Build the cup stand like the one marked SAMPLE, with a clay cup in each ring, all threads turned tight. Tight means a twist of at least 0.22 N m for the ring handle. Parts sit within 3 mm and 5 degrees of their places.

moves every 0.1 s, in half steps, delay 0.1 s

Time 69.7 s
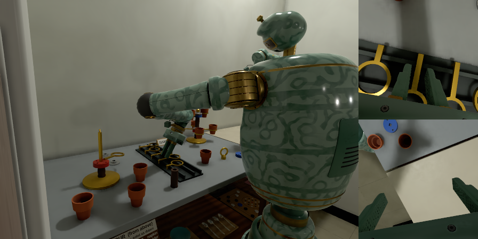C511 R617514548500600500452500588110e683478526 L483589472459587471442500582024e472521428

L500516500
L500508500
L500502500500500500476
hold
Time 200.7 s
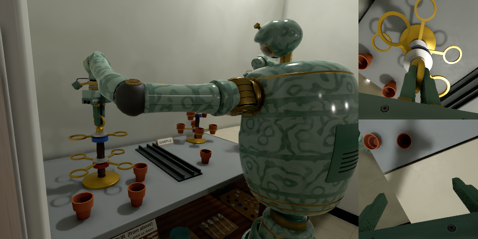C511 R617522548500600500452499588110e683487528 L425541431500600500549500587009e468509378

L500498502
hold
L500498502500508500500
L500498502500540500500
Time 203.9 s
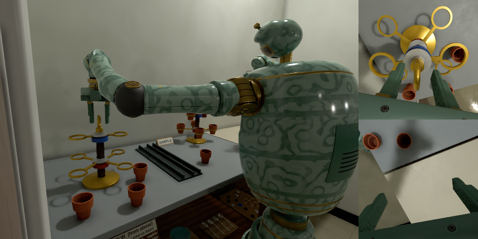C511 R617522548500600500452500588110e683487528 L425538431500600500600500507045e467509380

L538430519500470502500
L574452535500448502500
L596484541500436500500
Re500500498 L600508543500432498500e505482486
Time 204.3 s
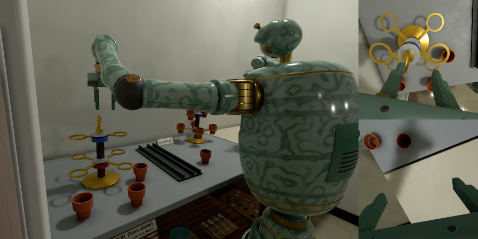C511 R617522548500600500452500588110e683487528 L432526435499600500596501526045e467505381

L596524541502430498500
L592532542502430498533
L588540540502430498500
L584540540502430498500
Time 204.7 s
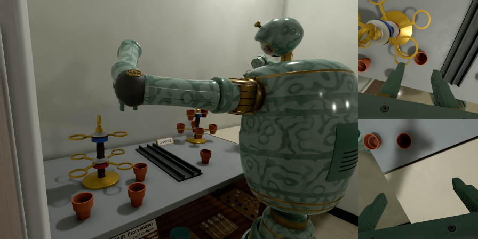C511 R617522548500600500452499588110e683487528 L452529443499600499573501569049e468503379

L582542539504430498500
L580542535504430498500
L578544535502430498500
L578544535502430498500
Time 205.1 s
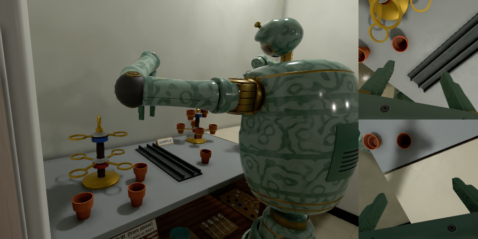C511 R617522548500600500452500588110e683487528 L468538451499600500531501595078e467504382

L576544535502430498500e491498537
L575542533502430498500
L573542533502430498500
L576542535502432498500
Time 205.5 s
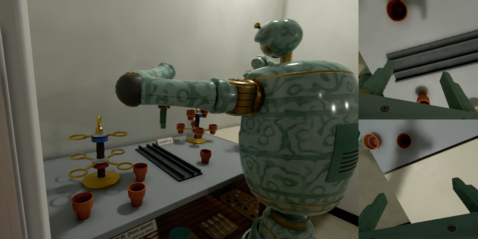C511 R617522548500600500452500588110e683487528 L484547458499600500481500598078e465504390

L578542535502432498500
L578542535502430498500
L578542535502430498500
L582542537502430498500
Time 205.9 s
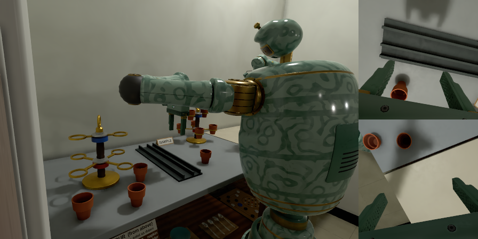C511 R617522548500600500452499588110e683487528 L499556465499600500437500577078e464504403

L584540538502430498500
L586540538500432498500
L590538540500432498500
L594538541502432498500
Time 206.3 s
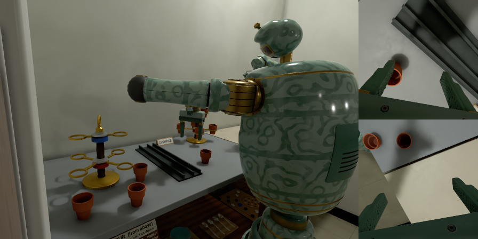C511 R617522548500600501452499588110e683487528 L519566474499600499405499532078e468505428

L586542540502438498500
L569546532502448498500
L544542520502466498500
L519532508502482498500
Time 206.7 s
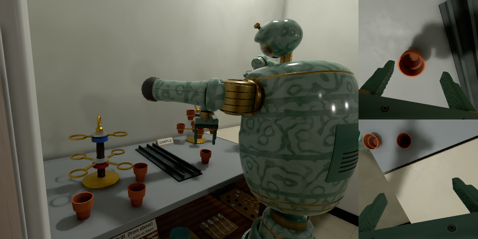C511 R617522548500600500452499588110e683487528 L533574481499600499400499495078e475506442

L504516502
hold
hold
L500500500500500500500
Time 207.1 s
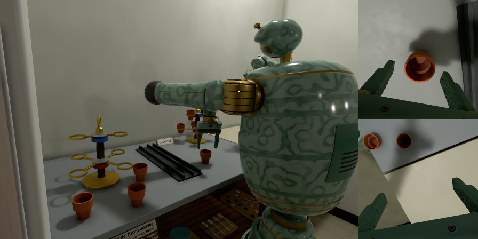C511 R617522548500600500452499588110e683487528 L536579482500600500401500487078e476509444

Re500510502 L500500500500500500494
L496506504
L493514509500498500500
L495522509
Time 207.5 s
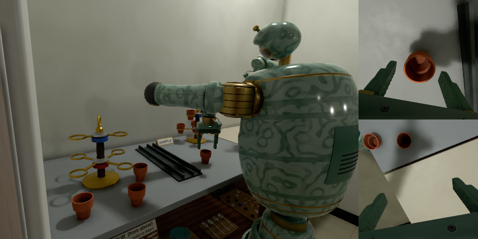C511 R617522548500600500452500588110e683489529 L535580483500600500401500487072e476510445

L498534502500498500500
L500534500
L500528500
L500520500
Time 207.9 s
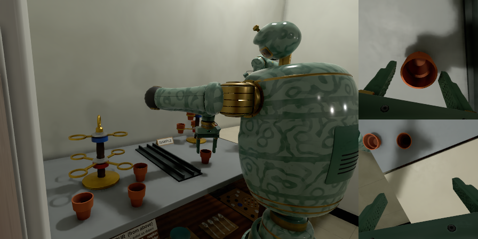C511 R617522548500600500452500588110e683488529 L535587484500600500401500486072e476515445

L500514500
L500506500
hold
hold
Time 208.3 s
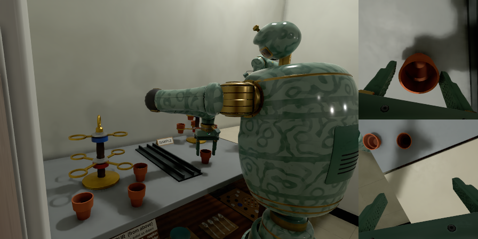C511 R617522548500600500452500588110e683488528 L535589484500600500401500486072e477517445

L500500498500500500477
hold
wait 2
L500496500
L500488498500498500500
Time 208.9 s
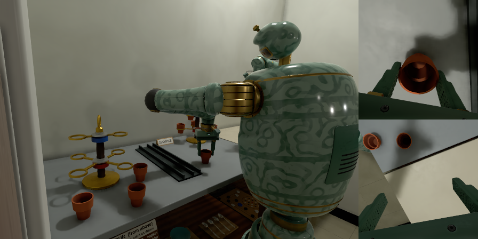C511 R617522548500600500452500588110e683488529 L535589484500600500401500486057e476517445

L494478497
L471466493502494500500
L445460487500488500500
L418462480500484500500
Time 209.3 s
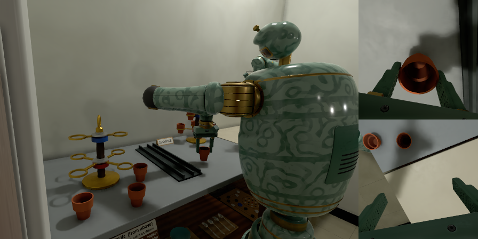C511 R617522548500600500452500588110e683488529 L529582482500600500402500481057e473512439

L401468475500480500500
L395472474500478500500
L393474474498478502500
L393472474498478502500
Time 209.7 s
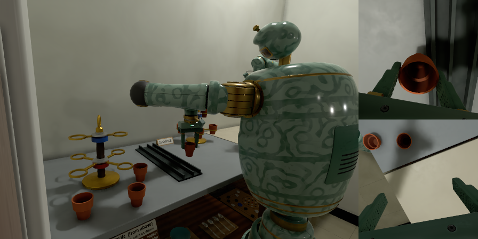C511 R617522548500600500452499588110e683488528 L508576477501600500406501467057e466508420

L393472474498476502500
L393474476500476502500
L393474476500474502500
L393472474500474500500
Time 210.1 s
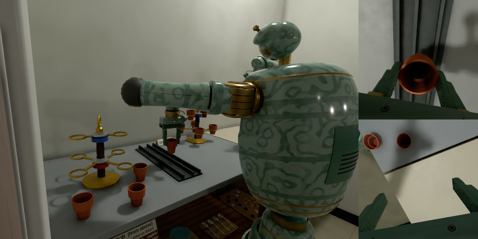C511 R617522548500600500452500588110e683488529 L486571472500600500413500451057e464507404

L395474474500476500500
L395474474498476502500
L395472474498476502500
L395472476500476502500
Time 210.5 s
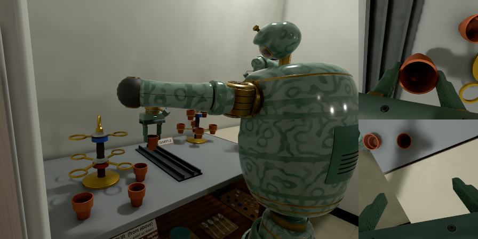C511 R617522548500600500452499588110e683488529 L467566467501600500422500438057e464506396

L395474476500476502500
L395476474500478502500
L397478475500480500500
L406488479500482500500
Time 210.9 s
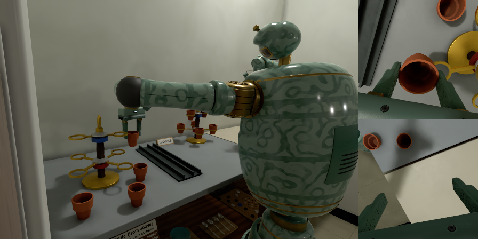C511 R617522548500600500452499588110e683488528 L445561462501600500433501426057e465506392

L422502483500486502500
L451514490500490502500
L478520496500494502500
L494514499
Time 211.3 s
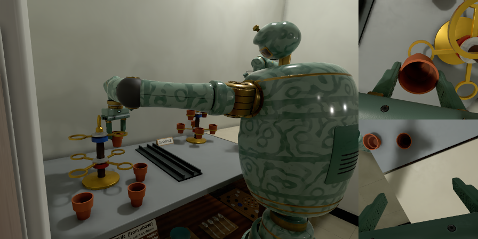C511 R617522548500600500452499588110e683488528 L431563458501600500440501420057e464507394

hold
hold
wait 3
L502498502
hold
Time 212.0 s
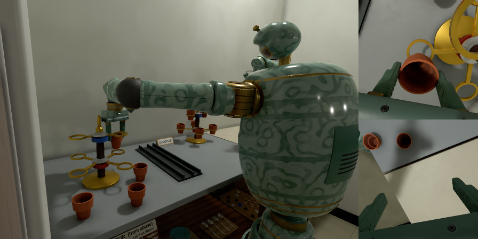C511 R617522548500600500452499588110e683488528 L431564458500600500440500420057e464507394

hold
L502500500
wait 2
L505500493
L511502487
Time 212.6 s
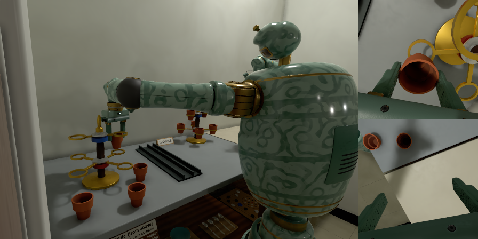C511 R617522548500600500452500588110e683488528 L431564458500600500440500420057e464507394

L513512485
L509522489502500500500
L506528495
L502530498
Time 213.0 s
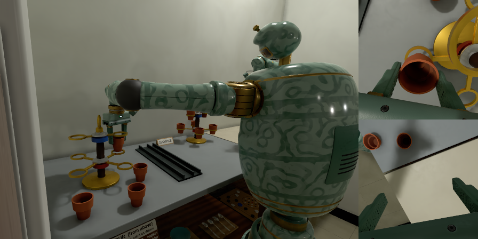C511 R617522548500600500452499588110e683488528 L433567456500600501440501420057e465508391

L500532498
L498530500
L498526500
L500520500
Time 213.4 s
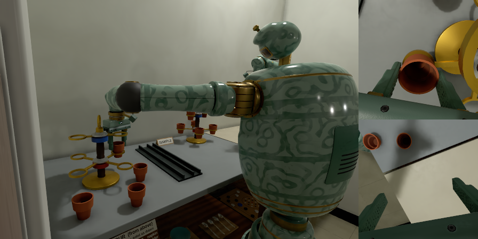C511 R617522548500600500452499588110e683488529 L433574456500600501440501420057e465510392

hold
L500502500
L500502500
hold
L500502500500500500515
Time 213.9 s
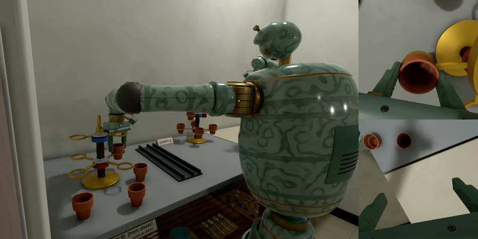C511 R617522548500600500452499588110e683488529 L433575456500600501441500420057e465510392

hold
hold
hold
L502496498
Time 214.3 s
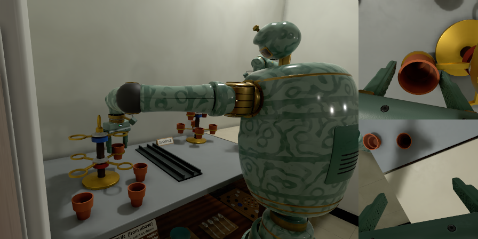C511 R617522548500600500452500588110e683488529 L433576456500600501441500420072e465510392

L502488498
L500474500
L502452500
L512436503
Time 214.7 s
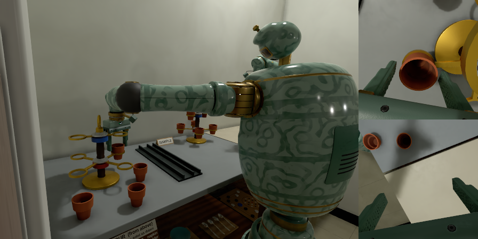C511 R617522548500600500452500588110e683488529 L433572456500600501440501420072e465510392

L544448516
L577472531e500484500
L598494539500500500500
L604506535502498502500
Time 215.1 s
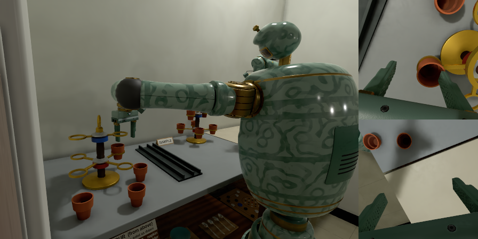C511 R617522548500600500452500588110e683489529 L444564461499600501441501420072e465507391

L595514507505482506500
L580516472509462511506
L547516441510448519500
L517514420510442521500
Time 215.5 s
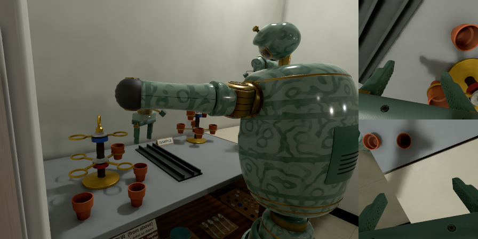C511 R617522548500600500452500588110e683489529 L462567458489599505460500408078e466508384

L496512412508440523500
L488512411504442524500
L486520419500448522500
L490528431500454518500
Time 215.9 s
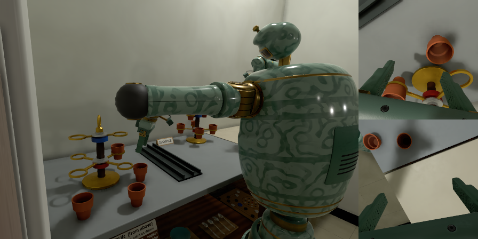C511 R617522548500600500452500588110e683489529 L460570440471596500500500400078e472511369

L494530458499470512500
L498526480499486506500
L499516494
L500506498500498500500
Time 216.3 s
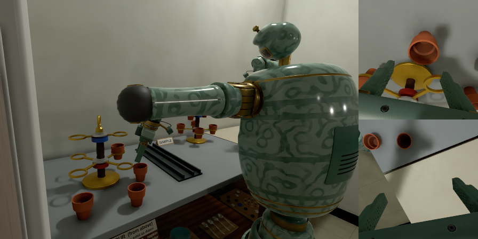C511 R617522548500600500452500588110e683489529 L460575435466594495514500401078e473511366

hold
L502498500500500500500
hold
L502500500500500500494
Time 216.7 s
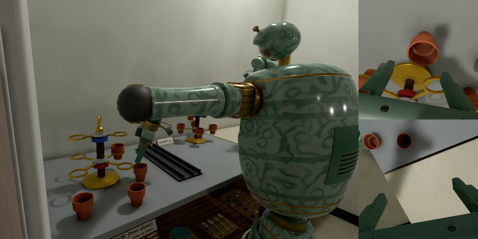C511 R617522548500600500452499588110e683489529 L460575435466594495514500401078e473511366

L502510500
L504522498
L506534497
L506542499500502500500
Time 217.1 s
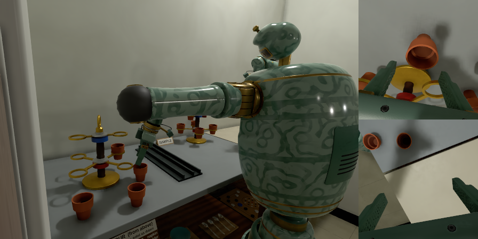C511 R617522548500600500452499588110e683489529 L460578434466594495515500401072e473511367

L504540500
L502532500
L500524500
L500516500500500500477
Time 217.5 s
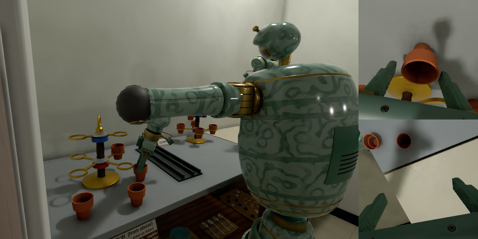C511 R617522548500600500452499588110e683489529 L461586434466594495514500401072e472512369

L500508500
hold
hold
L500498498
L502488498500502500500
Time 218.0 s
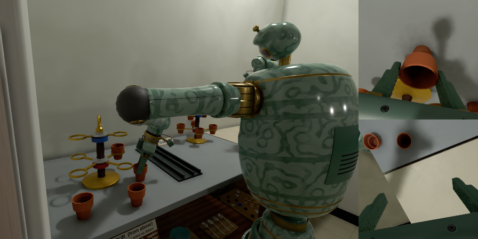C511 R617522548500600500452499588110e683489529 L461588434466594495514500401058e471512370

L501472494500506500500
L506448483500520500500
L511428469500538500500e541500426
L516414452498552502500e567510401
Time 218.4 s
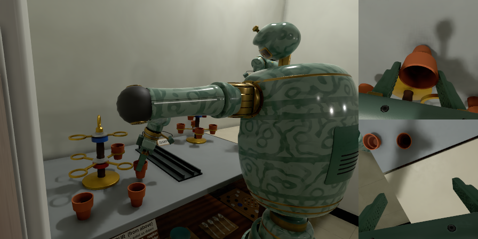C511 R617522548500600500452500588110e683489529 L462580432466594499504500400058e476511361

L515410442498558502500e585520398
L491412447498550500500
L462424457498536500500
L434458480498518500500
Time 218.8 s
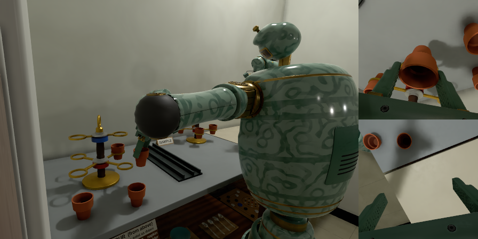C511 R617522548500600500452499588110e683489529 L463564423467594510471500404058e489514346

L426494499e485506513
L446516507
L474522504500500502500
L494516501
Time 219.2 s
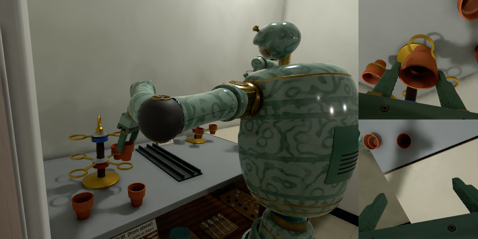C511 R617522548500600500452500588110e683488529 L450561421469594512463500407058e489515346

hold
hold
hold
L502508500506500499500
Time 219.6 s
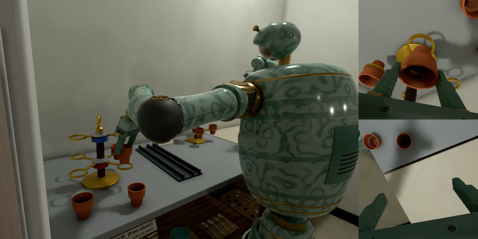C511 R617522548500600500452500588110e683489529 L449563422468594512463500407058e489516346

L500518502510500497500
L500526502510500497500
L500532502
L502536502e502510498
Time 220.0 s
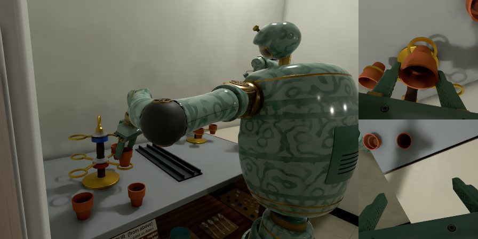C511 R617522548500600500452499588110e683488529 L449568422469594517463505407058e491517344

L502534500e500510500
L502528500e500506500
L502524502e496502502
L502514502
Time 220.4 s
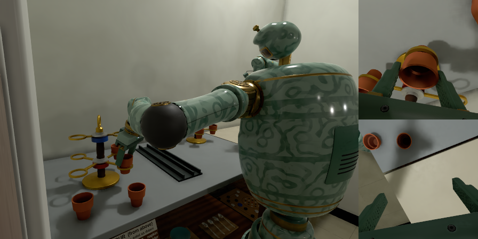C511 R617522548500600500452499588110e683488529 L450574422469594517463505407058e491518345

hold
hold
L500500500500500500514
hold
hold
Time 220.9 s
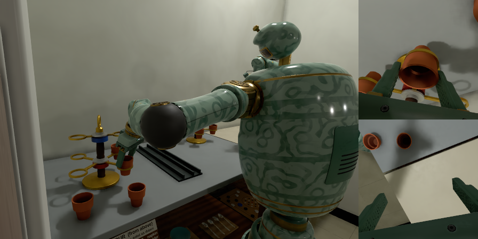C511 R617522548500600500452499588110e683489529 L450575422469594517463505407069e490518345

hold
hold
L502488498
L506474495
L516452495500506498500
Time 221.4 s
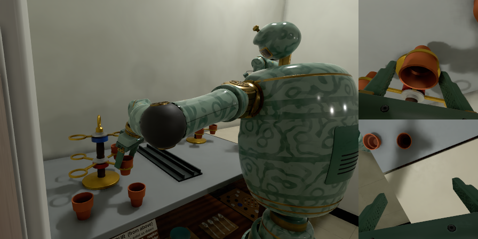C511 R617522548500600500452499588110e683489529 L450575422469594517463505407072e490518345

L528438501500514496500
L556450523495534494500e494496505
L583474547493552491500e480498520
L594494562491562489500e463490534
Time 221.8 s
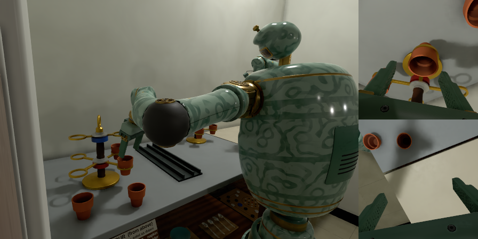C511 R617522548500600500452499588110e683488529 L456564424474594520452505412072e491517344

L592504564489566489500e452484547
L590506562487566491500e445482557
L588506558487566493500
L586506556487566493500
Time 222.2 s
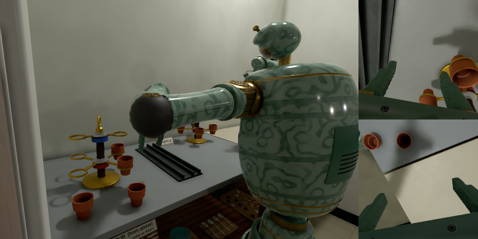C511 R617522548500600501452499588110e683489529 L477564438491598520416504446072e479513356

L583506555487566493500
L579506553486566495500
L577504549486564499506
L575504549486566501500
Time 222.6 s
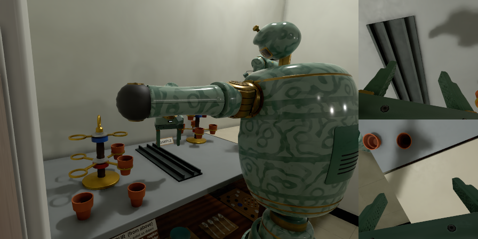C511 R617522548500600501452499588110e683488529 L493565449502599512401504490072e468508377

L573504547488566501500e471474623
L571504546488564501500
L569504546488564505500
L569504546489564507500
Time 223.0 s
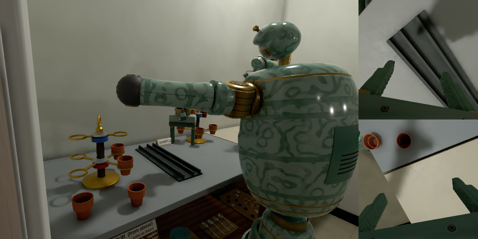C511 R617522548500600501452499588110e683488529 L508566459504600500407503536078e464503404

L567504546489564507500
L567504546491566509500
L565502546493564511500
L565502548493564511500
